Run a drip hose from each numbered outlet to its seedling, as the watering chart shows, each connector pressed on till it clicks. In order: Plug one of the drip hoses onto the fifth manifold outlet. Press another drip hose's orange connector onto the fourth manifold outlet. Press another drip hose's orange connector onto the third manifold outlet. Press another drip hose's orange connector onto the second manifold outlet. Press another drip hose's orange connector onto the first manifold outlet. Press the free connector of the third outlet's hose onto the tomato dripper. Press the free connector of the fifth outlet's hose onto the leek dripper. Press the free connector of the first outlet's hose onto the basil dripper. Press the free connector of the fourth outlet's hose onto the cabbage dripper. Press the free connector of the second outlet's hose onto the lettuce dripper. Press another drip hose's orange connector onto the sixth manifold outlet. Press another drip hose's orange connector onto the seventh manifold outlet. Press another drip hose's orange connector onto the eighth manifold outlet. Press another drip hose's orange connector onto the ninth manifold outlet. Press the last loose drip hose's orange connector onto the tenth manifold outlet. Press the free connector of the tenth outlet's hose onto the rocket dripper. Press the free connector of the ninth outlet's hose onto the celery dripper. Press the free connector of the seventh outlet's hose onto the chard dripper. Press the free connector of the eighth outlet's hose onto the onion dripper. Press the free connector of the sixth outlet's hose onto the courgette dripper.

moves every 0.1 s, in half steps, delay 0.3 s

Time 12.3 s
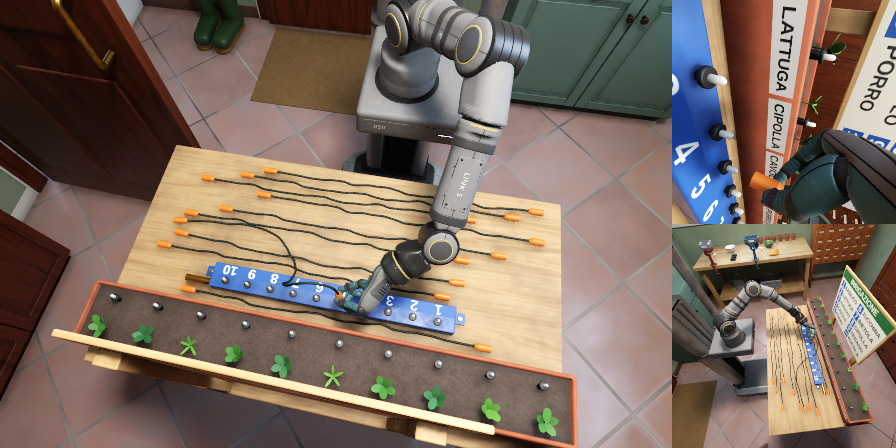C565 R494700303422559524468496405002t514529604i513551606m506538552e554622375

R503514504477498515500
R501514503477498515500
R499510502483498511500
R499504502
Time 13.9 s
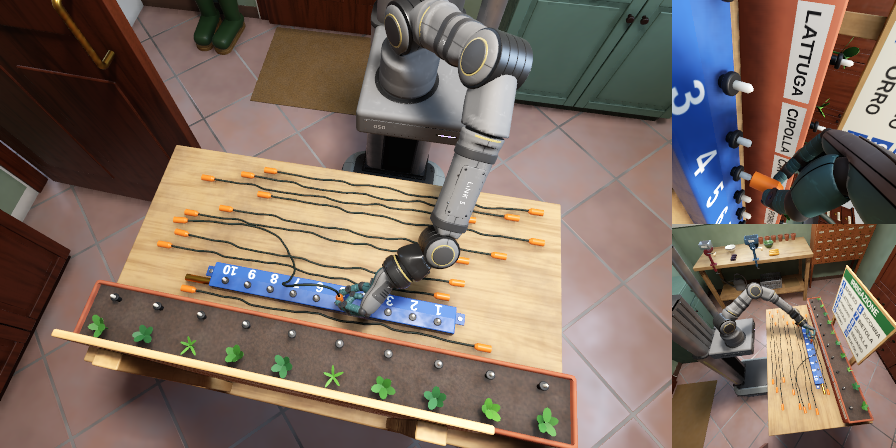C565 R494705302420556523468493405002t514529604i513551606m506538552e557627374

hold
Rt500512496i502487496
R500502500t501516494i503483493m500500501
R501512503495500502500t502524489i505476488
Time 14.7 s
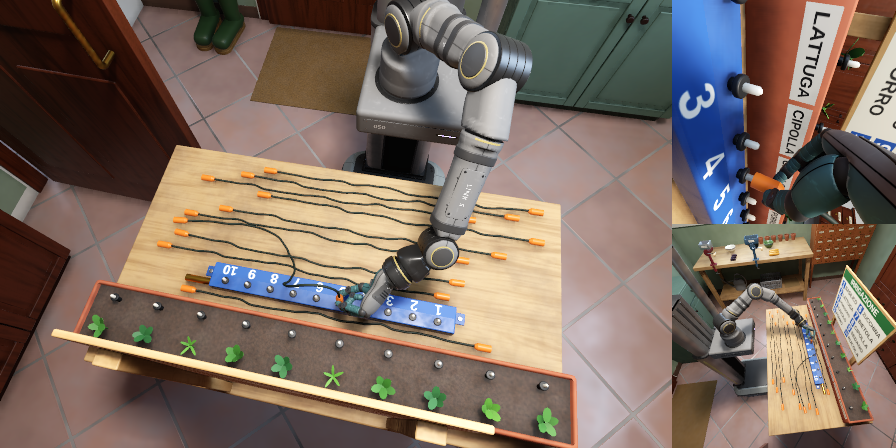C565 R494706302420556522468492405002t513529604i513550605m506538553e557628373

Rt506529484
R498510504506500496500
R496500500514500494500
R496498498514500494500
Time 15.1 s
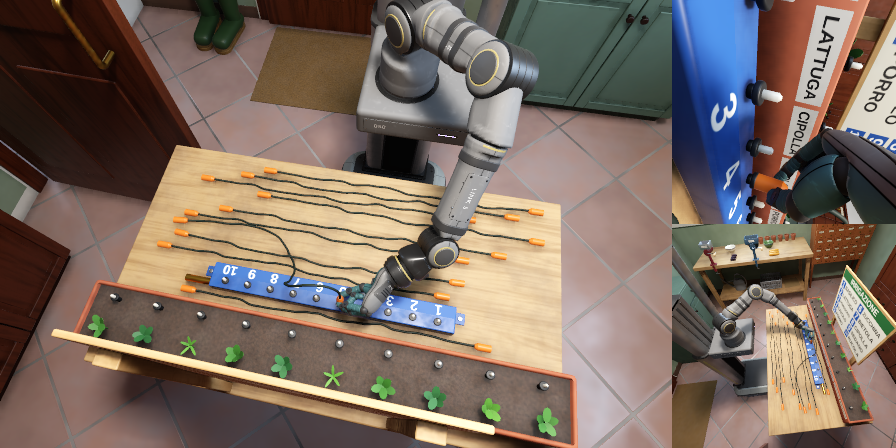C565 R494709303418555517469483407000t510532603i513552605m506538553e561632373

hold
hold
hold
hold
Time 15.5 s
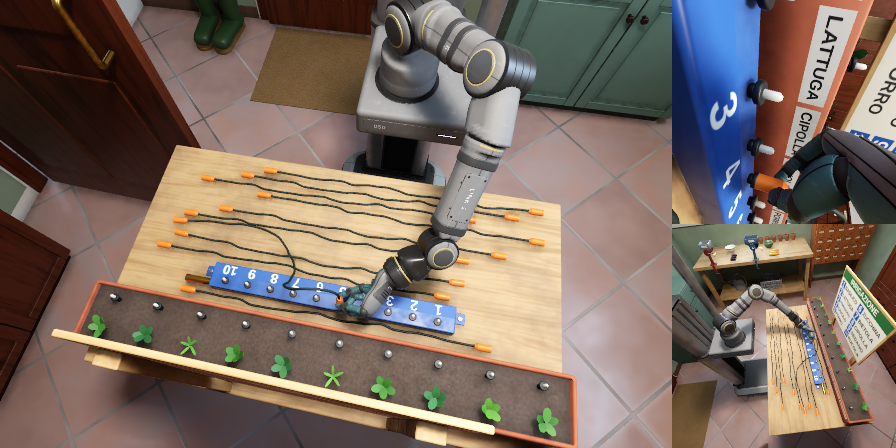C565 R494709303419555520469488406000t510533603i513552606m506538553e559631373

Rt502515494i503482494
Rt499500500i500499500
Rt500499500i500501500
Rt500498500i500501500
Rt501498500i500501500
Rt501498500i500502500
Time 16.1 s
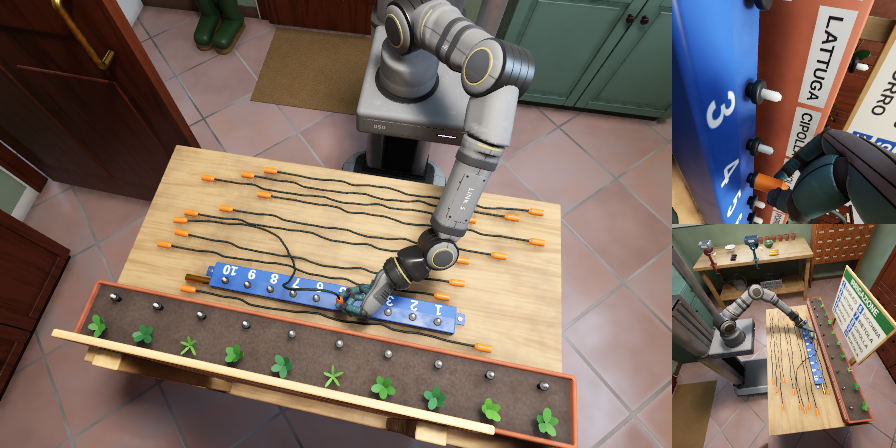C565 R494709303419555521468490406002t510531603i513553606m506538553e558630373

Rt501493500i500504499m500499503
Rt501493501m500498504
Rt502494501i500501500m500500505
Ri500499500m500500505
Rm500500505
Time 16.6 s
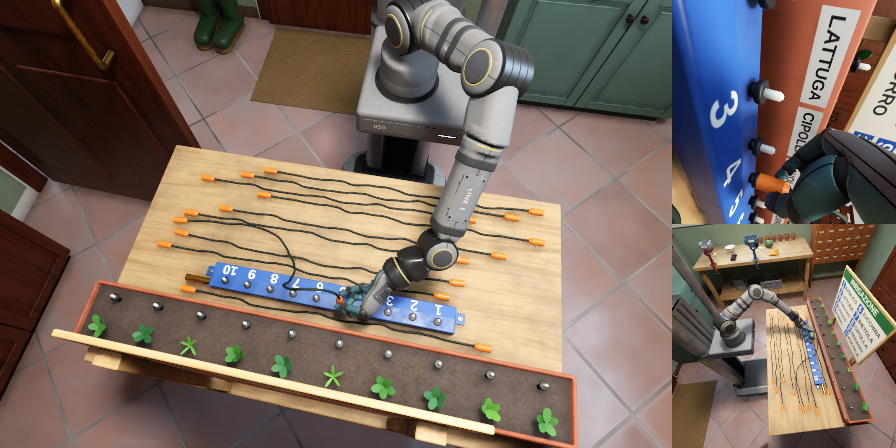C565 R494709303420556521468490406006t511528603i513556606m506537553e558630373

R500498500
hold
Rm500501501
R513490497
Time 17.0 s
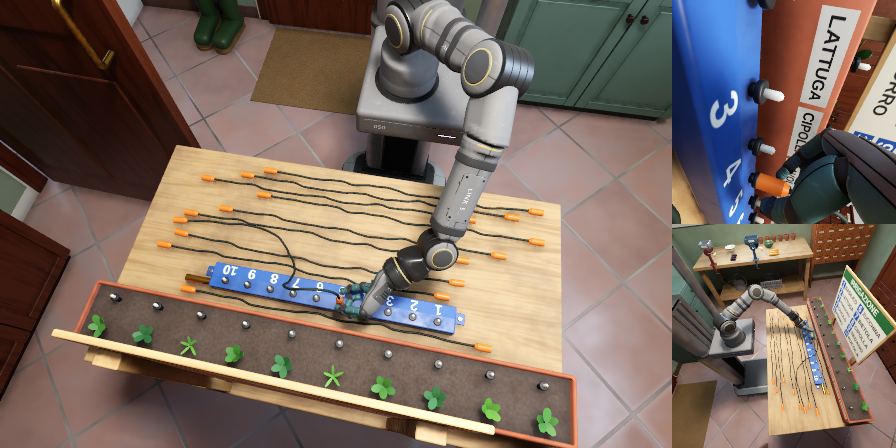C565 R494709303420556521468490406012t512522604i513557606m506536560e558630373

R534474490499500497500
R558456487497500492500
R572440487497498485500
R575432494497498476500
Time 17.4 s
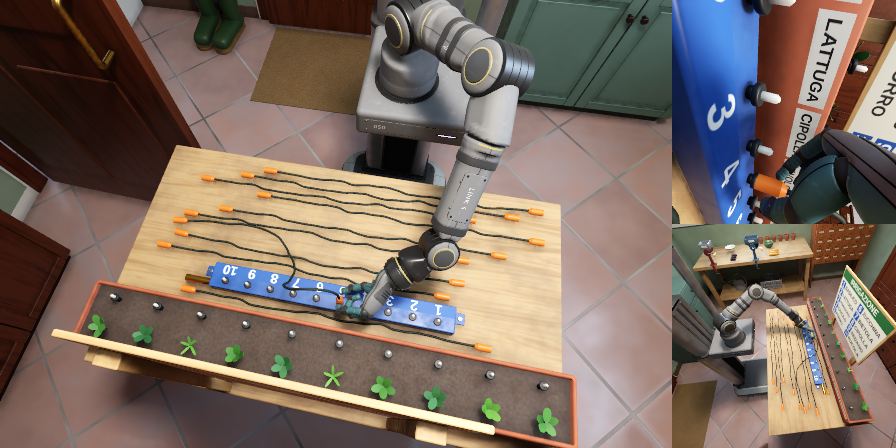C565 R495708303420556521468490406012t513522604i513557605m506537562e559630373

R573426502494496468500
R567426510491496460500
R562428516490496454500
R558436518491494453500
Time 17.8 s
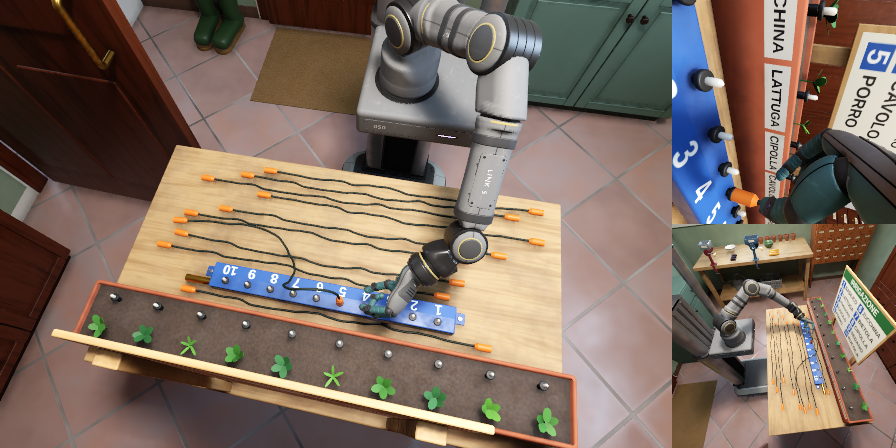C565 R508699301425564519468491406012t513522604i513557605m506537562e559622377

R554446521490494454500
R551458524491494455500
R547470526491496455500
R544484529492496453500
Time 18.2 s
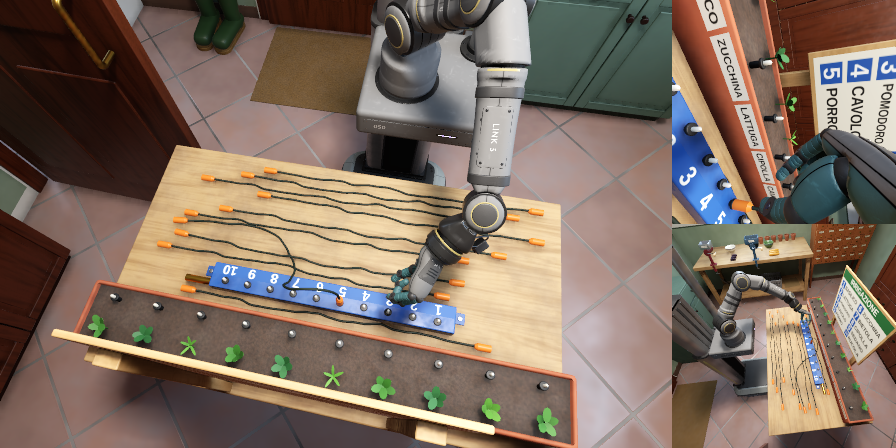C565 R520688303444582512470494405012t513522604i513557605m506537562e554607387

R541496530491496453500
R536506530491496453500
R534514526490494454500
R533524524491494455500
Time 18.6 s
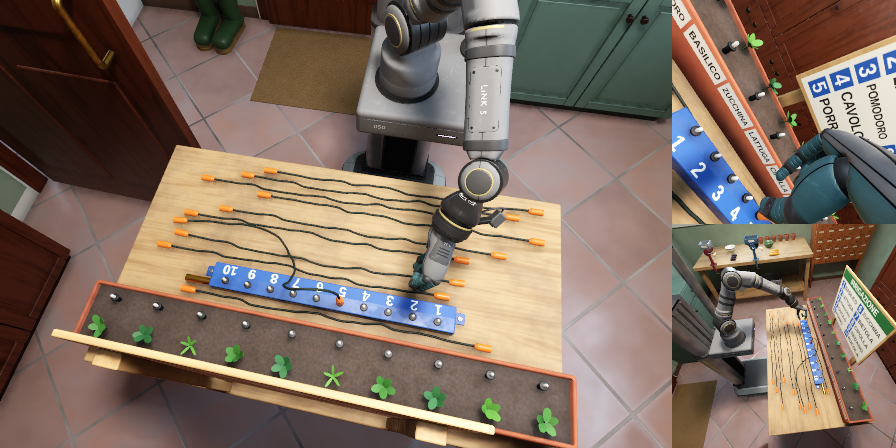C565 R528683307464593507471496404012t513522604i513557605m506537562e548598396

R530530520491494455500
R528536519491494453500
R527542518491494453500
R524546515490496454500
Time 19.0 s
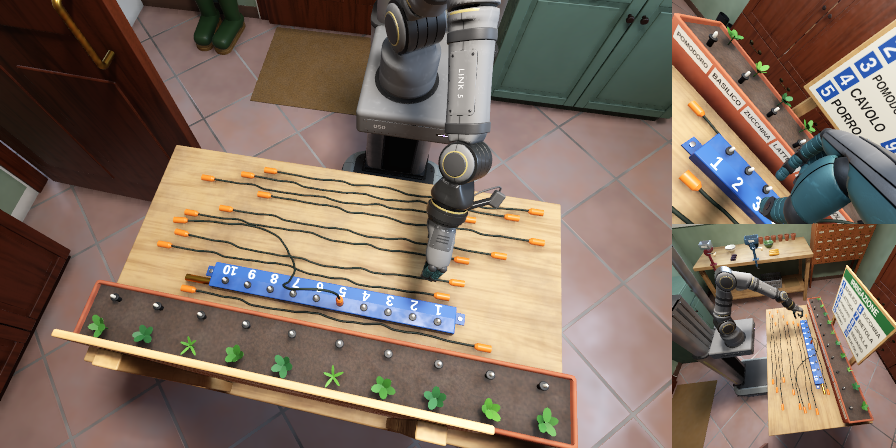C565 R536686312494600500474498403012t513522604i513557605m506537562e542594401

R522550514490496454500
R521558511490496454500
R520566510491494453500
R516574508491494453500
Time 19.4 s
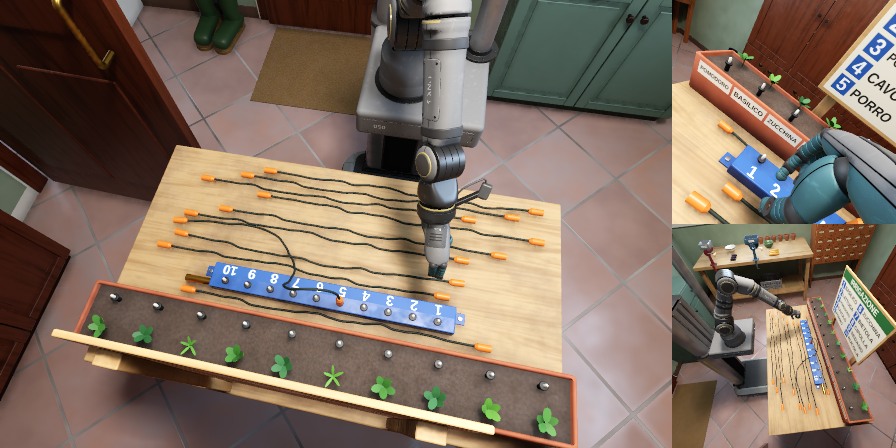C565 R542694314521598495477500403012t513522604i513557605m506537562e534594400

R510582507491494455500
R504570505493496465500
R501544503495498479500
hold
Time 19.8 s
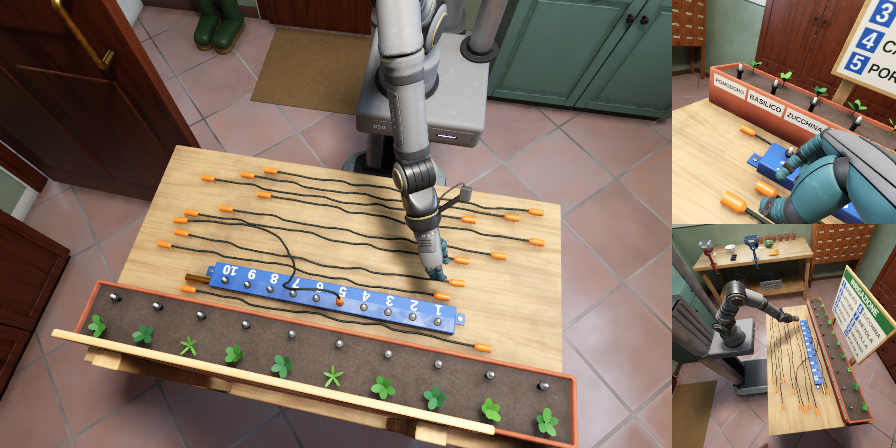C565 R546705316546588491479500402012t513522604i513557605m506537562e518601393

hold
hold
hold
R514512494500498500500
